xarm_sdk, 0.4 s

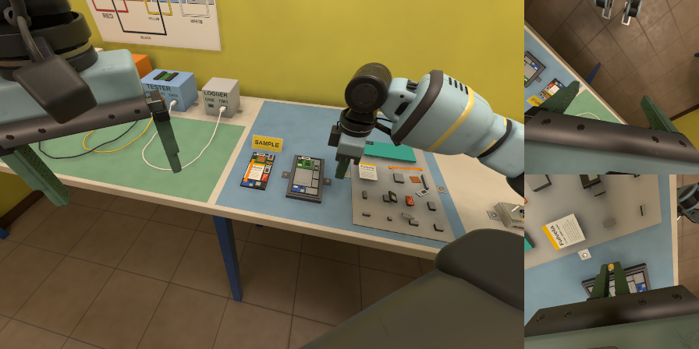R 484 -378 55, 0 1 -100, -72 69 1, 10. L 431 33 263, 0 0 -100, 0 100 0, 110. Base. Camera 191 -34 454, 64 -30 -71, -42 -91 0
right.set_servo_cartesian([484.1, -378.3, 54.9, 179.7, 0.1, -133.9])
right.set_gripper_position(79)
left.set_servo_cartesian([431.1, 33.3, 262.9, 180.0, 0.0, -179.9])
left.set_gripper_position(850)
base.move(0.0, 0.0, 0.0)

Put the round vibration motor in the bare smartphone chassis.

right.set_servo_cartesian([548.4, -359.0, 41.3, 180.3, 0.3, -128.9])
right.set_gripper_position(59)
left.set_servo_cartesian([431.0, 33.4, 263.0, 180.0, 0.0, -179.9])
base.move(-0.1, 0.1, 0.0)
